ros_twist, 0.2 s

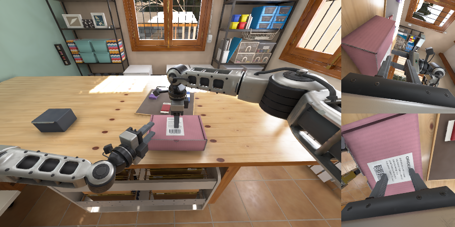R 528 -26 95, 0 0 -100, 100 -2 0, 56. L 443 75 123, 88 -46 -11, 12 0 99, 36. Base. Head 0 38. Camera 126 0 449, 79 0 -62, 0 -100 0

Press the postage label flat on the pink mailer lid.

right_twist: {linear: {x: -0.039, y: -0.002, z: 0.005}, angular: {x: 0.00, y: 0.00, z: 0.00}}
right_gripper: {position: 0.084}
left_twist: {linear: {x: 0.057, y: 0.170, z: 0.048}, angular: {x: -0.04, y: 0.00, z: -0.27}}
left_gripper: {position: 0.043}
cmd_vel: {linear: {x: 0.000, y: 0.000}, angular: {z: 0.00}}
head: {pan: 0.00, tilt: 0.00}
